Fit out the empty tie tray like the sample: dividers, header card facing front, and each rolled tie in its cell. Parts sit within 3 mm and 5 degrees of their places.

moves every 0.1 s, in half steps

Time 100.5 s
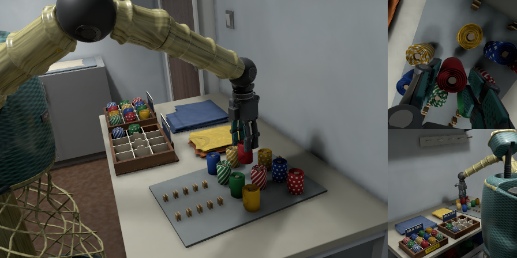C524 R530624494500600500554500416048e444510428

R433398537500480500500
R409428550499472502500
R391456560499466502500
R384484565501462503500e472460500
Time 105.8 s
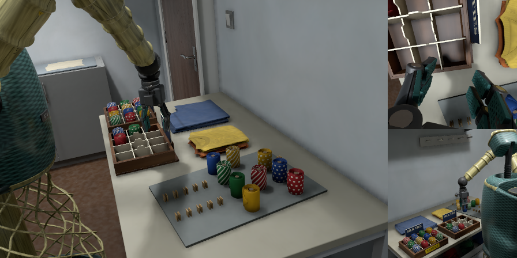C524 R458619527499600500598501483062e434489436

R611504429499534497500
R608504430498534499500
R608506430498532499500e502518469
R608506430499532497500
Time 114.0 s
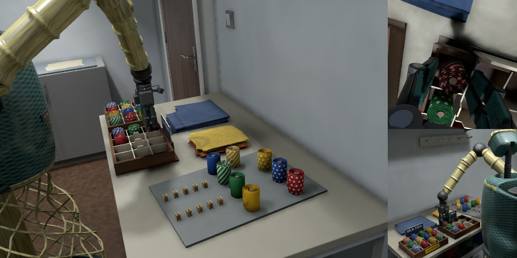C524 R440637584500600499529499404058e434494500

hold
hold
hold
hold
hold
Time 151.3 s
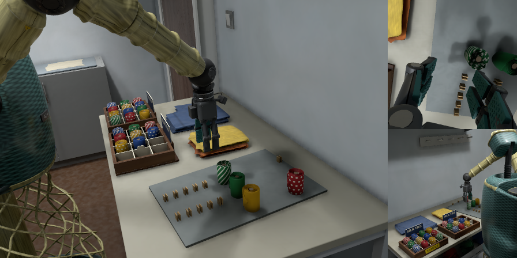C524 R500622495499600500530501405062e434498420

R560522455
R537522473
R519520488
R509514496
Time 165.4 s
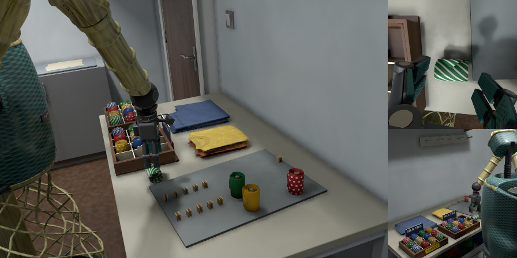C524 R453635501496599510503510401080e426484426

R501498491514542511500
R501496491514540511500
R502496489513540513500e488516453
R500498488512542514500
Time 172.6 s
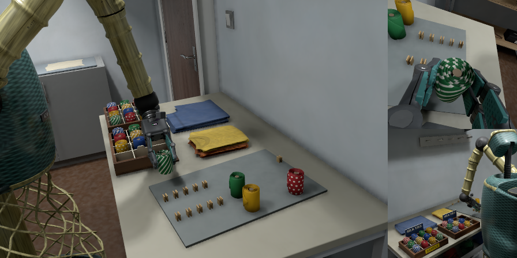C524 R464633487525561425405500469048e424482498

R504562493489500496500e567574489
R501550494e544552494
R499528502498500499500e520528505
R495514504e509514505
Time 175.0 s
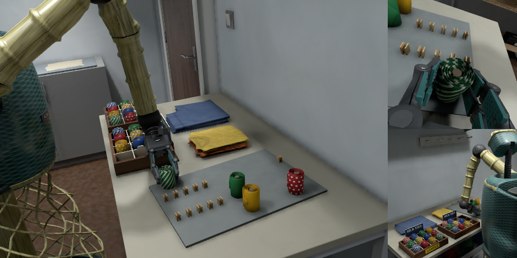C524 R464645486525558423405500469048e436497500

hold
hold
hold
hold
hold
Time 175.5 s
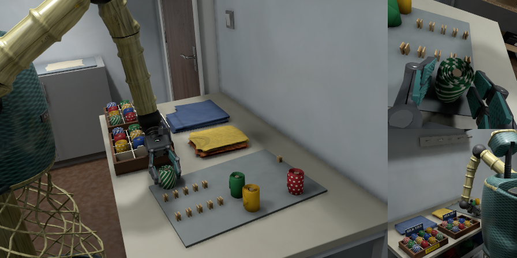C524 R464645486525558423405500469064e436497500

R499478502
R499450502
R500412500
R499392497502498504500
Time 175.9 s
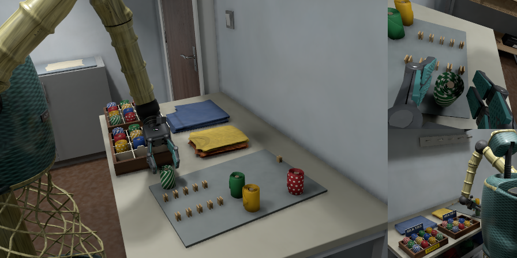C524 R464632487526558423405500468064e431489496

R499416497505490515500
R500460496508482528500
R504488498512476535500
R504498498513474536500
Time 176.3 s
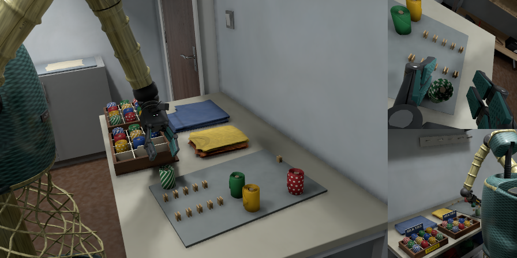C524 R464624486524567430411486457064e425478480

R499498497514472534500
R499498497514470534500
R501498498514468532500
R501500498515468530500
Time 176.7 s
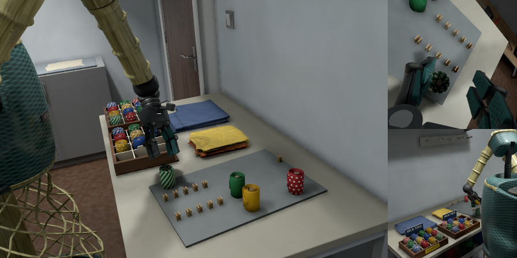C524 R464623486519581444431470434064e426477460

R501498498516468528500
R499498497516466528500
R499498497517466526500
R501498498518466525500
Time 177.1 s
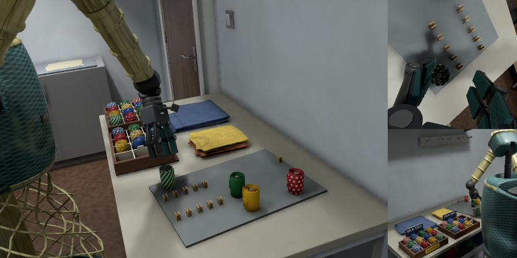C524 R464623486514590459456468416064e426479441

R501498498519464523500
R499500497519462523500
R499500497520462521500
R501498498519462519500
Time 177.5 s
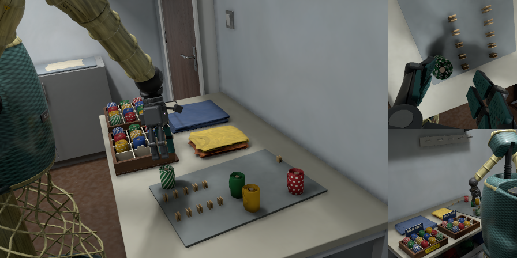C524 R465622485508597475487477404064e425485421

R501496498520462517500
R500498500521462515500
R498498499521462512500
R499500497520464510500
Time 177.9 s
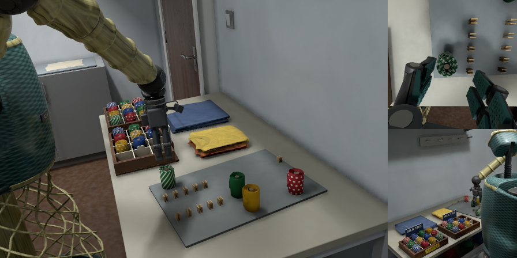C524 R465622485503600492517491402064e422493404

R500508500516470508500
R500518500513478506500
R502524501508488502500
R500526500
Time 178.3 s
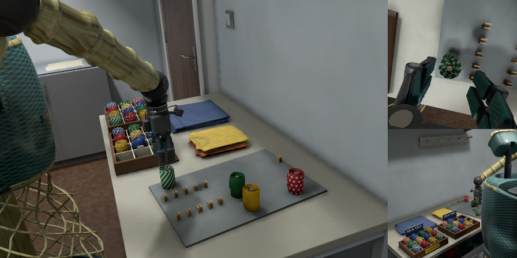C524 R465626485500600500530500405064e422501395

R499520502
R499510502
hold
hold
hold
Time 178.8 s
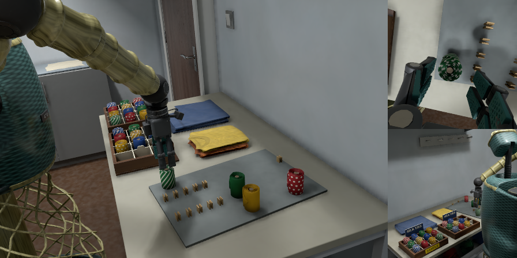C524 R465628485500600500530500405064e423502395

hold
R499512506
R499524509
R499532509e522520511
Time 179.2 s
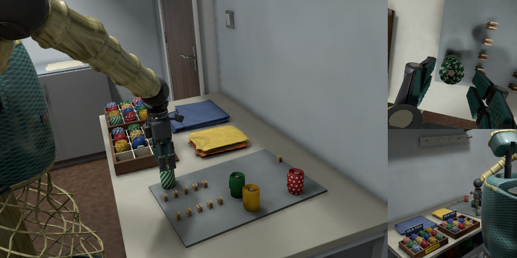C524 R465631486500600500530500405064e425503397

R501534505e519520507
R499528502
R499518502
R499508502
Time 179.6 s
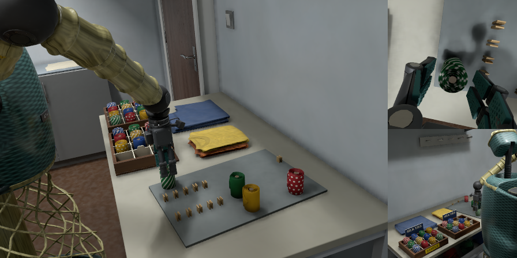C524 R465636486500600500530500405064e428506398

R500504500
hold
R500500500500500500481
hold
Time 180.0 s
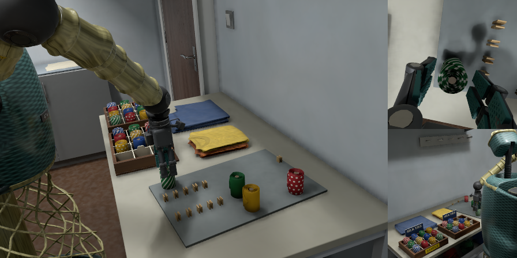C524 R465637486500600500530500405056e428507398

R499500502
hold
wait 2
R500480500
R495458504
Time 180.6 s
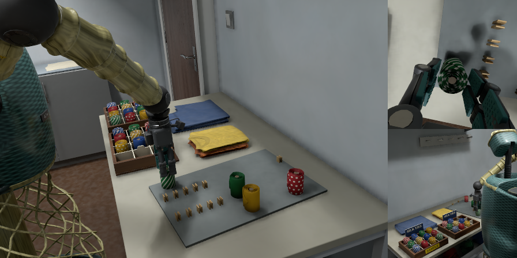C524 R465636486500600500530500405048e428506398

R474436524
R448428548
R426436572
R413454583
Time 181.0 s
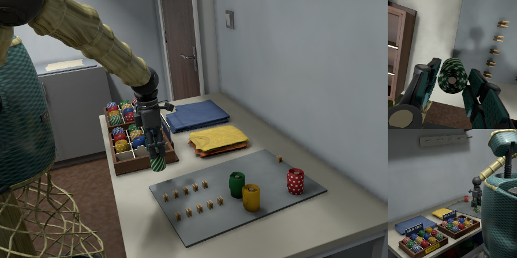C524 R455622495501600500530500405048e423496402

R406466586501500503500
R406470586
R407474584
R412480580
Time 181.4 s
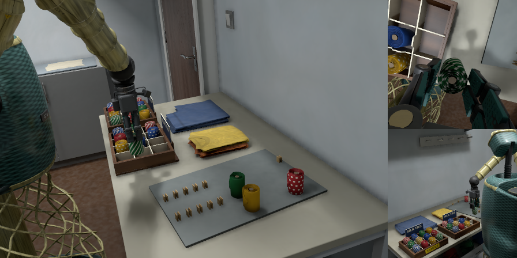C524 R435615513500600500530499405048e424486418

R426492568
R444504550
R465512530
R482516517
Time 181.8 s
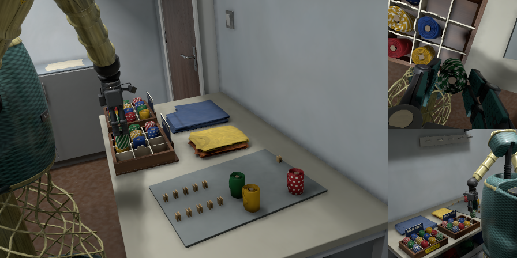C524 R423615523500600499530499405048e426482431

R493514508
R499508502
hold
R500500500
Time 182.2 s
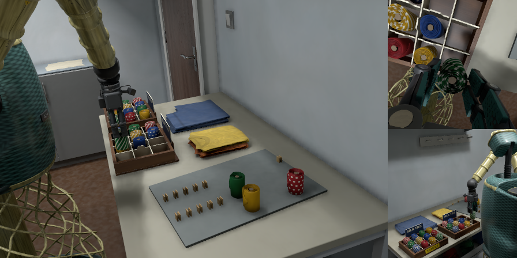C524 R422617525500600500530500405048e427483433

hold
hold
R499516502
R499534502
R502552501
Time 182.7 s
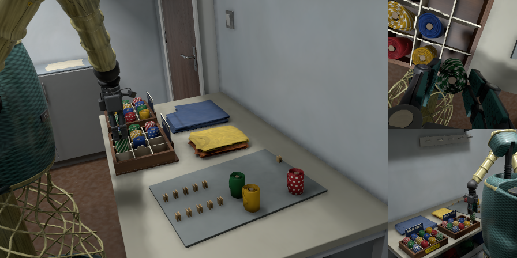C524 R422621525500600500530500405048e429484435

R500562500
R497562501
R498552499
R500538500
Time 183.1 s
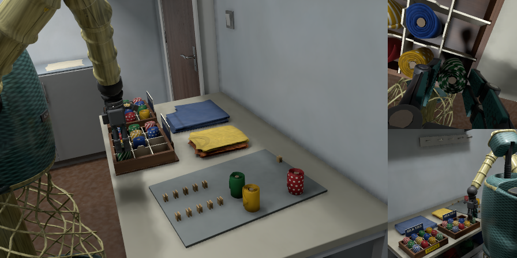C524 R422634525499600500530500405048e435489443

R500524500
R499512502
R500506500500500500510
R500506500500500500505
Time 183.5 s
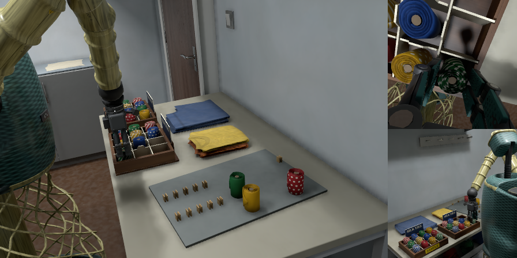C524 R422637525500600500530500405055e437491445

hold
hold
hold
hold
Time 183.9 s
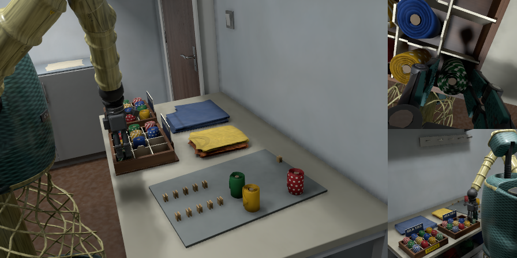C524 R422637525500600500530500405053e437491446

hold
R500480500
R504458498
R526438483
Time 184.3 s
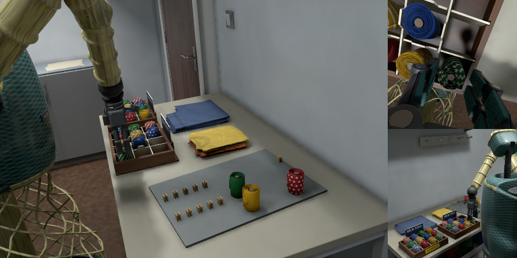C524 R423632524500600500530500405053e435489443

R555430468
R586444451500498500500
R604470439
R615488434500498500500
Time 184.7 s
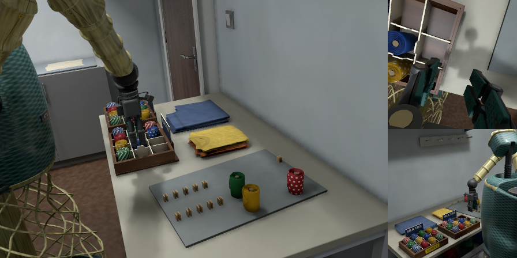C524 R442621513500600500531501405053e429489422

R615496434498496499509
R614500431
R613502433498498499500
R613504433498498499500
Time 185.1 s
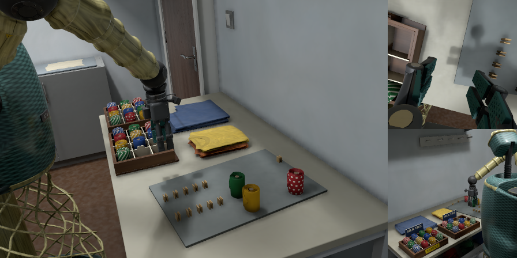C524 R466621499499600500533501406062e428497408

R613504433498496499500
R615502434
R615502434498498499500
R613504433498498499500
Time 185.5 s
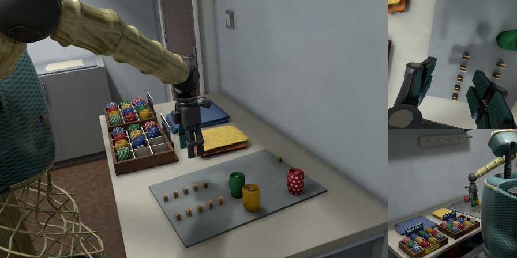C524 R490621485499600500535501406062e429505400

R613506433499496497500
R611510436
R602512440498498499500
R585516453498498499500
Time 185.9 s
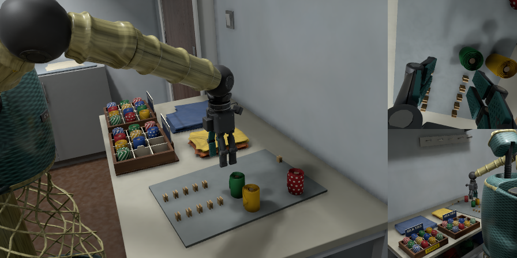C524 R510623473499600501537501407062e432514398

R563518466
R538520479
R521520489
R508514498
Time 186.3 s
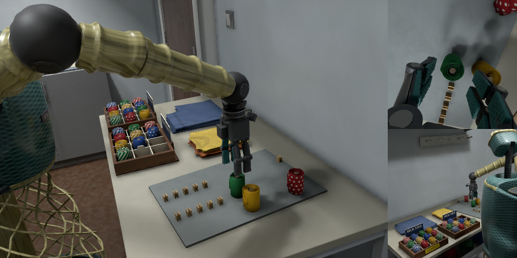C524 R520627467499600500537501407062e436519399

R503508502
hold
hold
hold
R497512501
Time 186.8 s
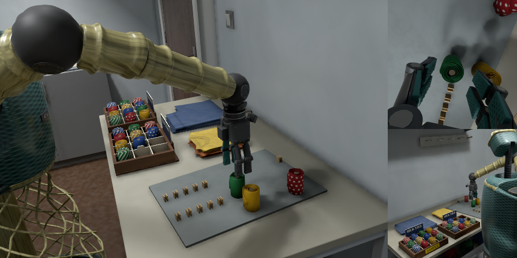C524 R520628467500600500537500407063e436519399

R497524501
R498532499500498500500
R500532500
R497528501
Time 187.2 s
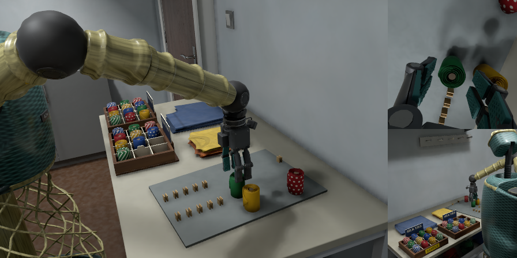C524 R520633467500600500538500408062e437522399

R497518501
R499508502
R500504500500500500482
hold
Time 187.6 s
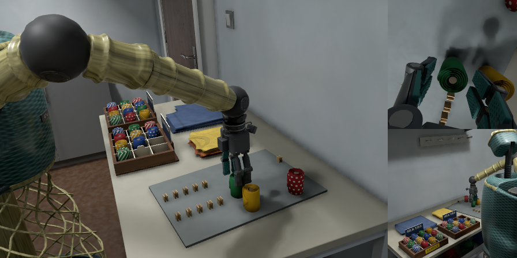C524 R520637467500600500538500408061e438524400

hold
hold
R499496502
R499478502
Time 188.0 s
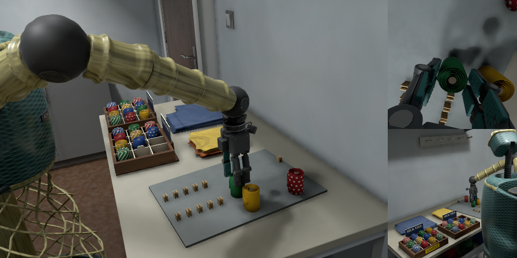C524 R520637467499600500538500408048e438524400

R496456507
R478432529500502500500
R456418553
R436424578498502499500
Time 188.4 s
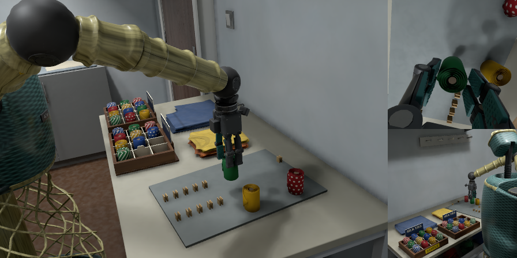C524 R515624472500600500537500407048e435516400

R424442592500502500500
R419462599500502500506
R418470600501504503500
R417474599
